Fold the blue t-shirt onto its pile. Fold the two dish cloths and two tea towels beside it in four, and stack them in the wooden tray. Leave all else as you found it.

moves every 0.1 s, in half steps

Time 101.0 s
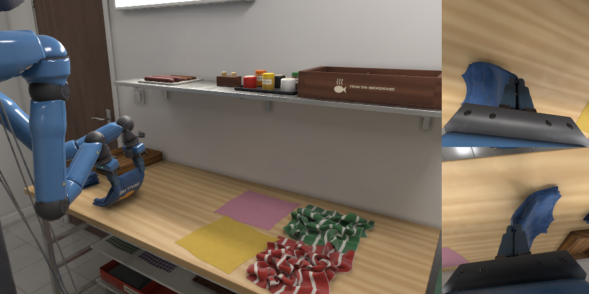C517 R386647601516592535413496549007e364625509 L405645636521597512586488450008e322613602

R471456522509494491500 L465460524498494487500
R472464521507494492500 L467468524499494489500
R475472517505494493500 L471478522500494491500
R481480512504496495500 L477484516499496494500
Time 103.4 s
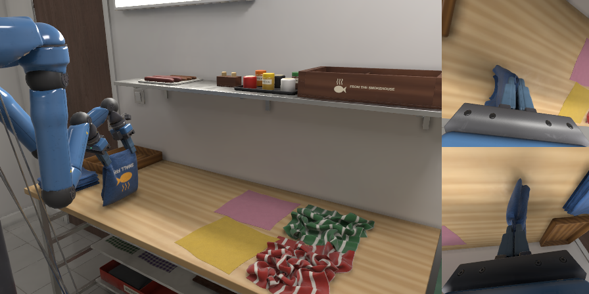C517 R378625606520588542410500544007e368617515 L396625643531594512586477454008e314607604

R500458500e500460500 L500460500e500460500
R500460500e500460500 L500462500e499460498
R500460500e500460500 L500462500e499460498
R497460499e501460497 L500460500e500460500
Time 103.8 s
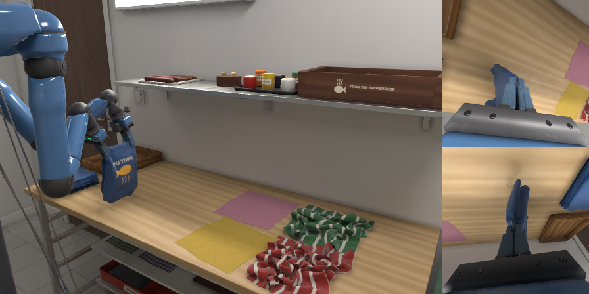C517 R378616607520588542410500544007e368608515 L396616643531594512586477454008e314598604

R497460499e501460497 L500460500e500460500
R500462500e501460497 L498462501e499460498
R500468500e501458493 L498468501e496462497
R499480498e502468490 L500482500e496472497
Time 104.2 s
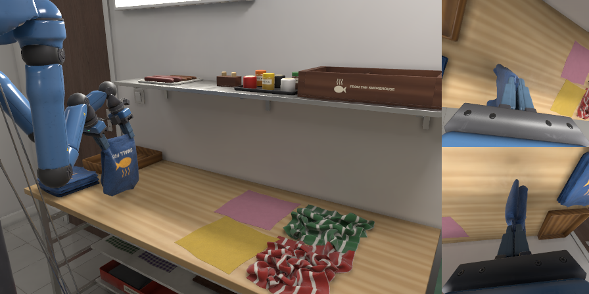C517 R378608607520588542410500544007e368599514 L396608643531594512586477454008e314589604

R499494498
hold
hold
L501496502
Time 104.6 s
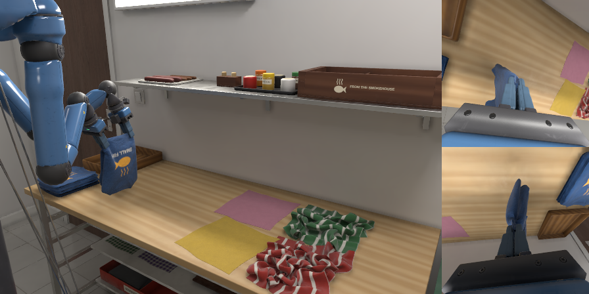C517 R378608606520588542410500544007e368597513 L396607643531594512586477454008e314588604

hold
hold
hold
hold
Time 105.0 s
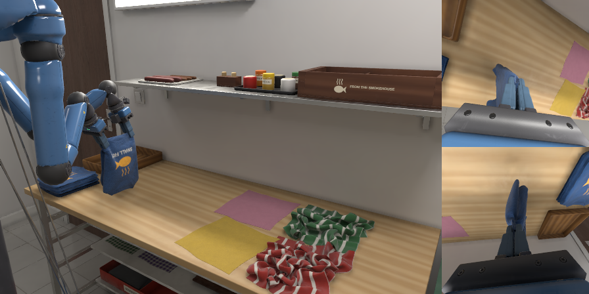C517 R378607607520588542410500544007e368597514 L396607643531594512586477454008e314588604

hold
hold
L500500500
hold
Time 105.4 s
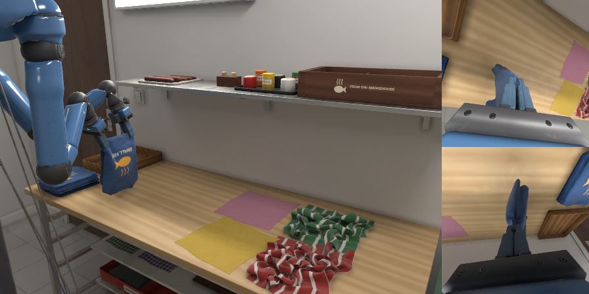C517 R378607607520588542410500544007e368597514 L396607643531594512586477454008e314588604

hold
hold
hold
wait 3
R499496503499494498500 L492498506500494500500
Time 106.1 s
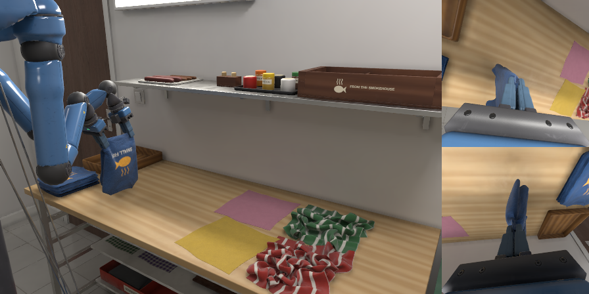C517 R378607607520588542410500544007e368597514 L396607643531594512586477455008e314588604

R499496507499490494500 L484496513499488498500
R499494512498484492500 L475494522500484496500
R497492517496478493500 L467494528500478496500
R498492523497472490500 L457494535498470496500
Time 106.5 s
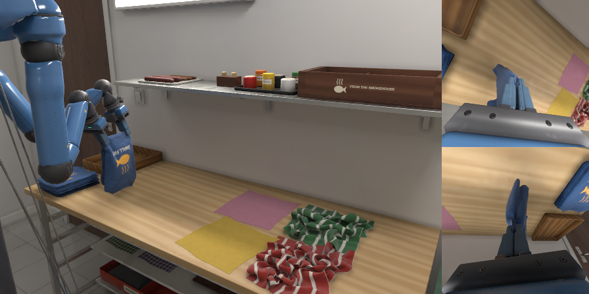C517 R378606610519588543405506530007e368597517 L389606648531594516591475468008e311589604

R499492530495468487500 L450494539498466496500
R499490532494466485500 L449492542497464495500
R498490535495466487500 L449492542497464495500
R499492538494466485500 L449492542497464495500
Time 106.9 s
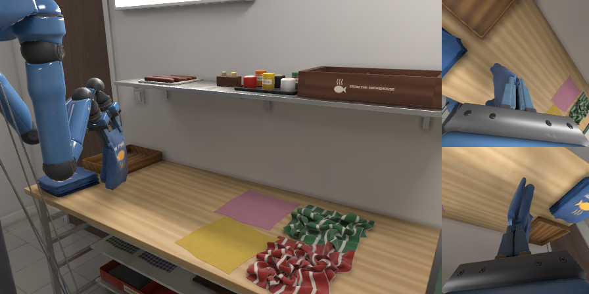C517 R378605616517588544401515508007e367598524 L379605656530593521595471492008e305591605

R500492540494466483500 L451492541497464495500
R500492545494468483500 L451494541499464494500
R500492549494470483500 L451494541498466492500
R502492553493468481500 L453492540498466492500
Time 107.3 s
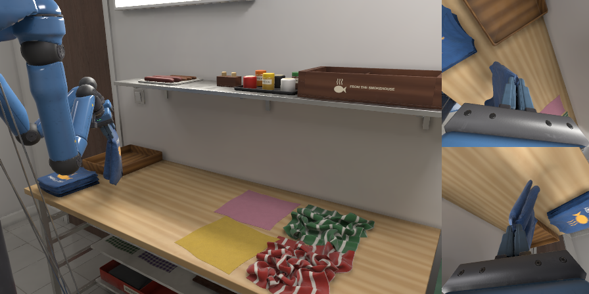C517 R378603628518588544407529479007e367598536 L367603667528592528591465521008e300592606

R501492555491468482500 L453492540498464492500
R502492557491468482500 L455494539498464492500
R504494561493468481500 L457496538498466492500
R505494563493470481500 L461496538497466490500
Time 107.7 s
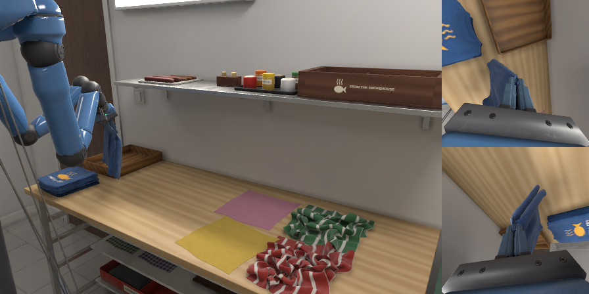C517 R379602642519589542420539455007e367596549 L357602676526590534580460545008e297593607

R505494563493470481500 L465496536496466488500
R505496567492470480500 L467496537498466487500
R506496569492470480500 L470496538498468487500
R506496560494474483500 L476496532498472487500
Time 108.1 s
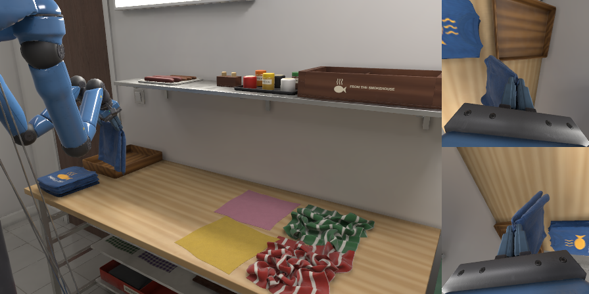C517 R380601656523588541439546436007e367591563 L350601684526589538562454564008e295593608

R506496551494480485500 L482498527499476489500
R504496538496484488500 L488498520499482494500
R502496526498488492500 L493498513500488496500
R504498512 L496498506501494497500
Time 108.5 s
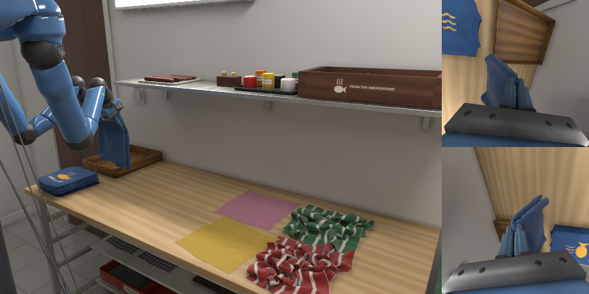C517 R381601664525588541450548428007e367588570 L348601688526588541551452571008e294593609

hold
hold
hold
R500500500
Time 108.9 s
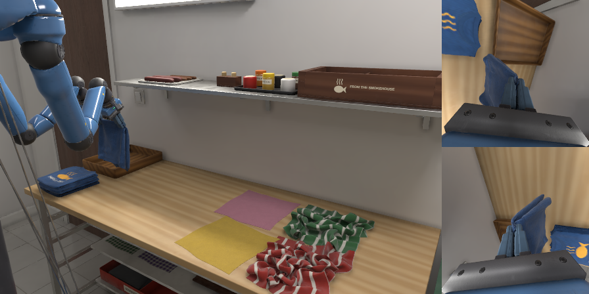C517 R381601664525587541449548429007e367588570 L348601688526588541551452571008e294593609

B500501500
B499507500
B498516500
B497526500
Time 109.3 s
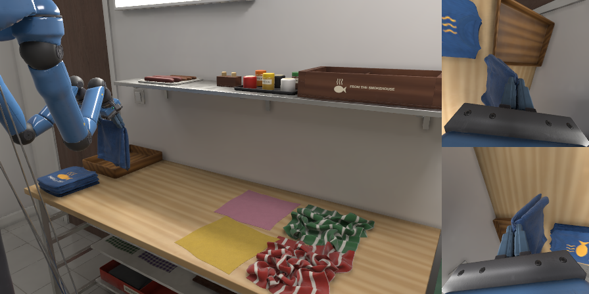C517 R378601666525587542449548429007e364588571 L345601689525588541551452571008e291593611

B496535500
B495542500
B495546500
B495547500
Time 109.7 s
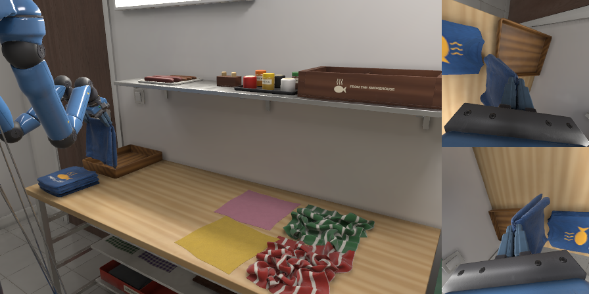C517 R359601675525587541449548429007e348588579 L326601699526588541551452571008e275593618

B495546500
B495543500
B496538500
B497531499
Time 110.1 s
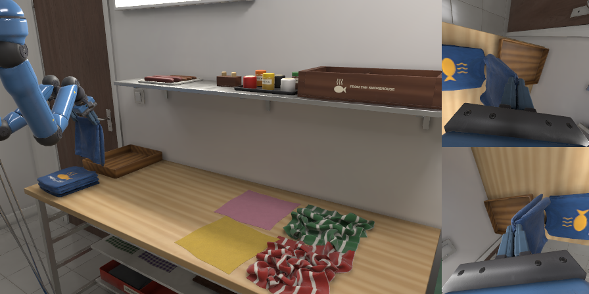C517 R342601683526587541449548429007e330588588 L309601707526588541551452571008e257593627

B498522500
B498512500
hold
hold
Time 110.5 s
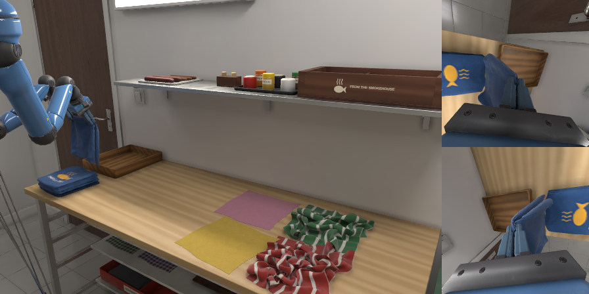C517 R338601685526587541449548429007e324588590 L305601709526588541551452571008e251593630

hold
hold
hold
hold
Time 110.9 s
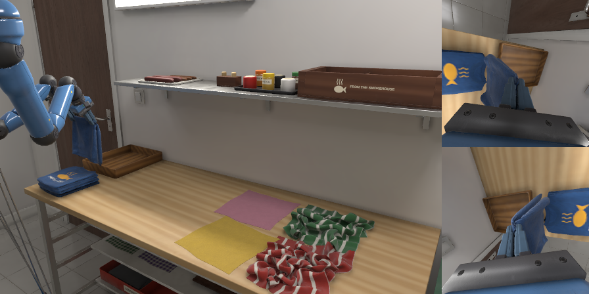C517 R339601684525587541449548429007e325588590 L306601708526588541551452571008e252593629

hold
hold
hold
hold
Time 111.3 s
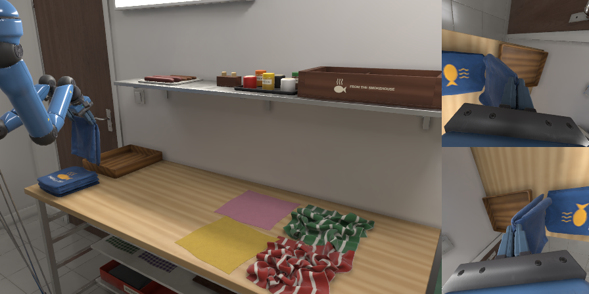C517 R339601685525587541449548429007e324588590 L305601708526588541551452571008e251593630

hold
hold
hold
hold
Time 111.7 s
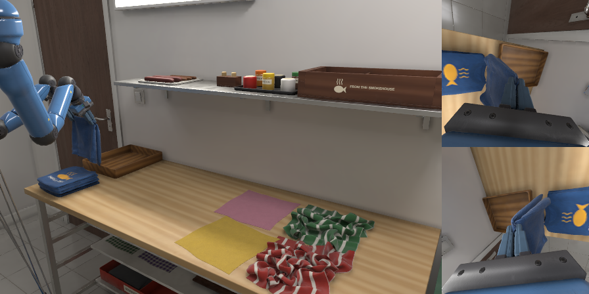C517 R339601685525587541449548429007e325588590 L305601708526588541551452571008e251593630

hold
hold
hold
hold
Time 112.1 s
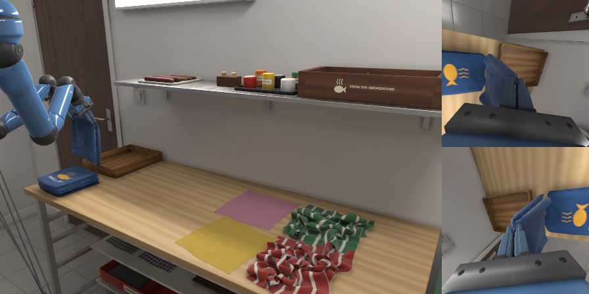C517 R339601685525587541449548429007e324588590 L306601708526588541551452571008e251593630

hold
R500500500 L501500502
R504500503 L504500503 B498502500
R509498504 L508498503 B496503500
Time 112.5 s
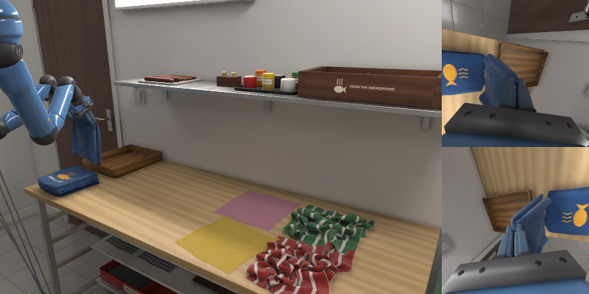C517 R339601685525587541449548429007e324588590 L306601709526588541551452571008e251593630

R512498505 L511498503 B494504500
R513498504 L513498507 B492505500
R517496507 L517498507 B491506500
R521496510 L520498508 B490506500
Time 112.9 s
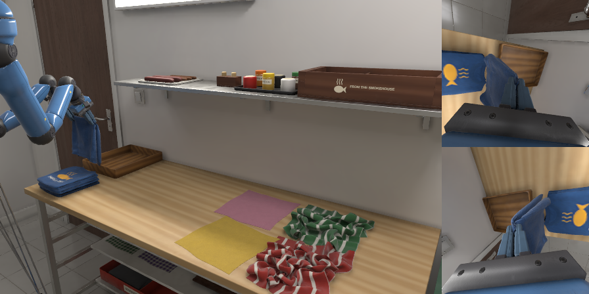C517 R339601685525587541449548429007e322587590 L306601708526588541551452571008e250592630

R523500510 L523500510 B489507500
R526500511 L524500512 B488507500
R526498511 L525498514 B487508500
R524498512 L526498511 B487508500
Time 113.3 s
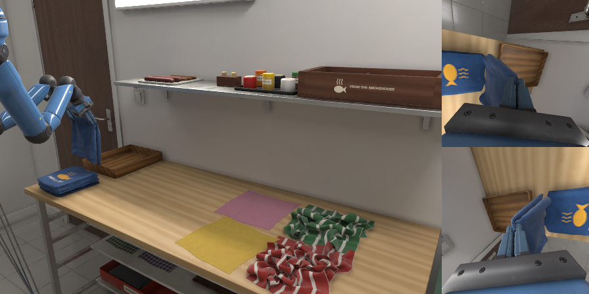C517 R339601685525588541449548429007e319586589 L306601709525588541551452571008e248590630

R526498511 L526498511 B487508500
R526500511 L526498511 B488508501
R526500511 L526498511 B488508501
R524498512 L524498512 B489507500
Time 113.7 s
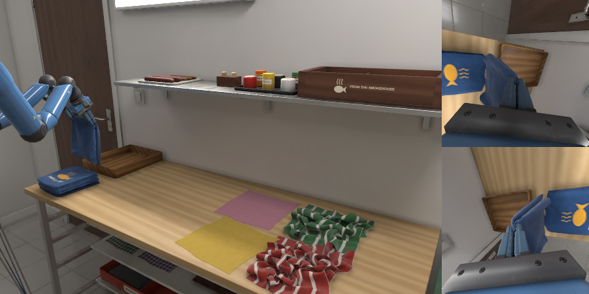C517 R338601685525588541449548429007e315584589 L305601708525588541551452571008e245587630

R522498511 L522500511 B489506499
R520500508 L520500508 B491506500
R519500506 L516498505 B492505500
R514498506 L512498505 B494504500
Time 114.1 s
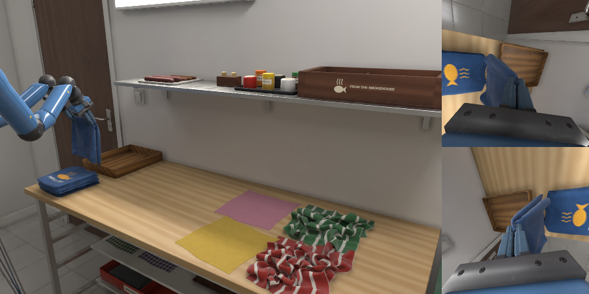C517 R338601684525587541449548429007e313583588 L305601708526588541551452571008e244586630

R509500504 L510500506 B495503500
R505500502 L506500504
hold
hold
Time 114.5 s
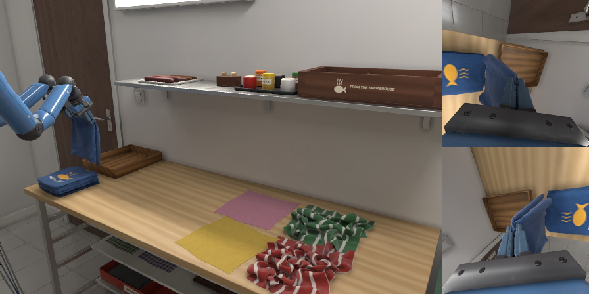C517 R338601685525587541449548429007e312582588 L305601708526588541551452571008e243585630

hold
R500500500
hold
hold
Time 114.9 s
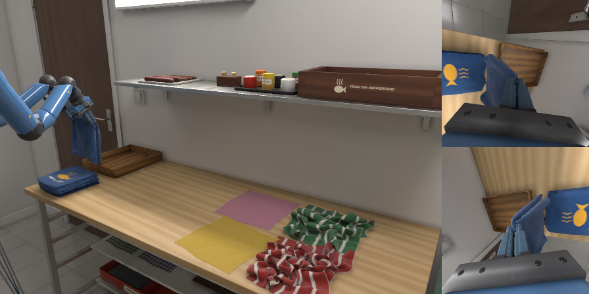C517 R339601685525587541449548429007e312582588 L306601708526588541551452571008e243585630

hold
hold
hold
hold
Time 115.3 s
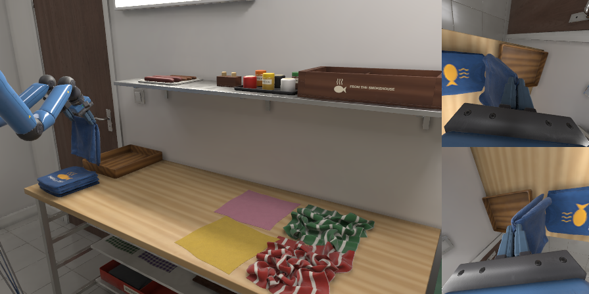C517 R338601685525587541449548429007e312582588 L305601708526588541551452571008e243585630

hold
R505508502 L505508502
R509518504498500501500 L512518505498500501500
R513526504496500502500 L514526506496500502500
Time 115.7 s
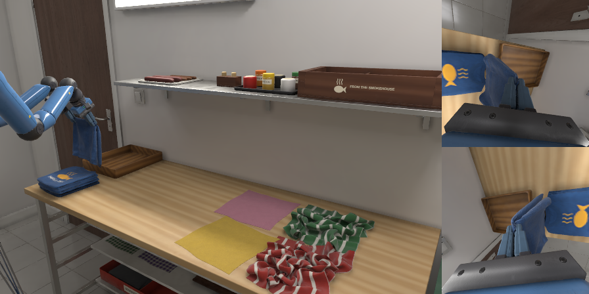C517 R340604685525588541449547428007e312582588 L307604709525588540551453572008e244585630

R516532505495500503500 L515530503496500502500
R512536501495502503500 L512534501497502504500
R504534494496502502500 L504532494497502504500
R489526479500500500500 L489526479
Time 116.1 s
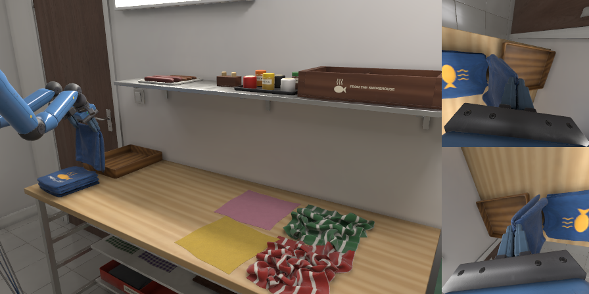C517 R342611685524590537447544427007e314582588 L309611709523590538553456572008e245584631

R475520464 L475520464501500497500
R468516456504500498500 L468514456504500495500
R467512454504500495500 L467512454505500497500
R468512456506500495500 L468512456505500497500
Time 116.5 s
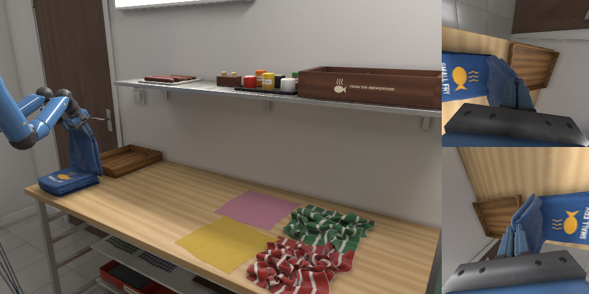C517 R336615677525588540448547429007e310588579 L303615700525588540552453571008e237590622

R470512459507500496500 L470512459507500496500
R474514462507498496500 L473514460507498496500
R474516462506498495500 L474516462504498495500
R474518462506500495500 L475518464506500495500
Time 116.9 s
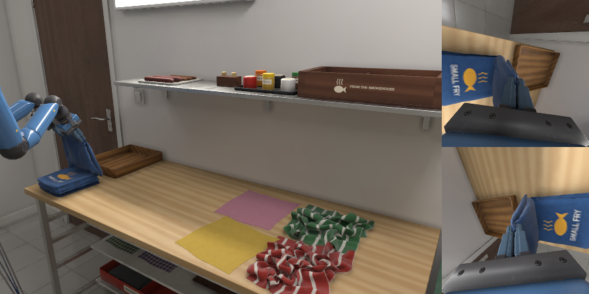C517 R329618667528585545450553431007e306593566 L296618690528585545550447569008e228595611

R475520464507500496500 L475522464507500496500
R476526465507500496500 L475526464507500496500
R476530465506500495500 L476528465506500495500
R476530467506500495500 L476530467508500494500
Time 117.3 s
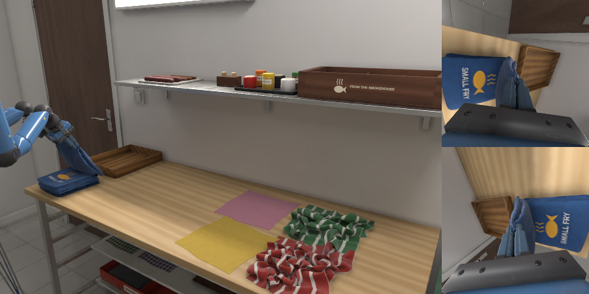C517 R324624660531582549452558434007e304597554 L291624683531582549548443566008e218598601

R477532469507500496500 L477532469509500495500
R480534470509500495500 L478534471507500496500
R481534472508498494500 L481534472508500494500
R482536473508498494500 L481536472509500495500
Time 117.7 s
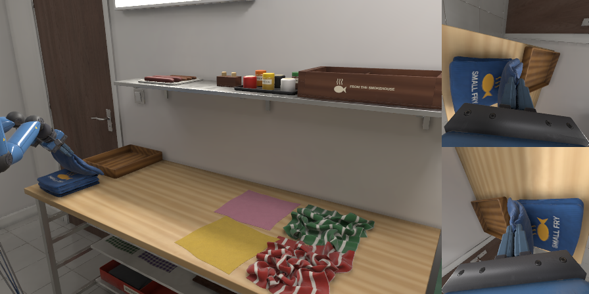C517 R319632653534577554455564438007e303598543 L286632676534577554546436562008e209598591

R482538473509500495500 L480536474509500495500
R482538473509500495500 L483538475508500494500
R482538473508500494500 L483540475508500494500
R481540476508500494500 L483540475509500495500
